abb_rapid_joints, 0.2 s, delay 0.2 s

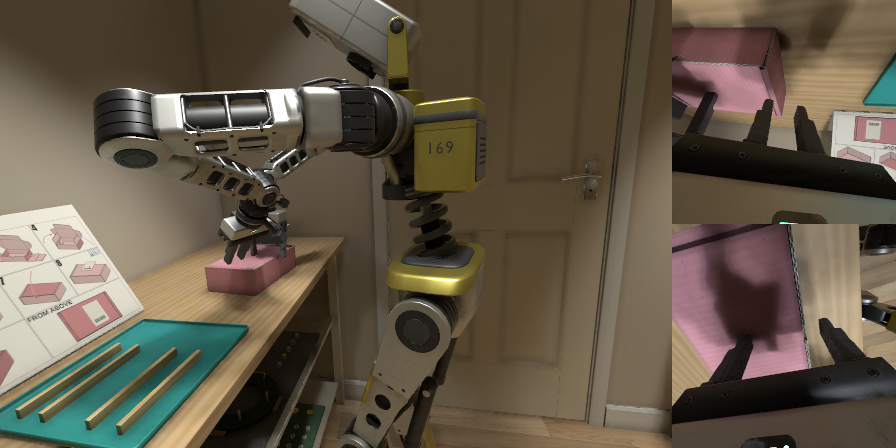R joints 94 4 -117 84 96 -64 -24, 431 23 880, 2 0 -100, -98 -20 -2, 85. L joints 91 52 -119 135 29 -67 96, 407 166 915, 60 -7 -80, 10 100 -2, 28. Torso joints 443. Base. Camera -211 703 1141, 50 -84 -20, -86 -50 -6
T_ROB_R: MoveAbsJ [94.3,4.3,-116.5,83.9,96.5,-64.3,-24.4], vmax, fine, tool0;
T_ROB_R: g_MoveTo 85.0;
T_ROB_L: MoveAbsJ [90.7,52.2,-119.4,134.5,29.4,-67.2,96.1], vmax, fine, tool0;
T_ROB_L: g_MoveTo 28.0;
Set_torso [442.8];
Set_base [0.0,0.0,0.0];

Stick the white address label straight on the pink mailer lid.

T_ROB_R: MoveAbsJ [101.9,12.6,-118.9,96.4,89.7,-60.7,-18.2], vmax, fine, tool0;
T_ROB_R: g_MoveTo 84.7;
T_ROB_L: MoveAbsJ [99.9,50.8,-120.0,125.8,56.7,-59.3,70.9], vmax, fine, tool0;
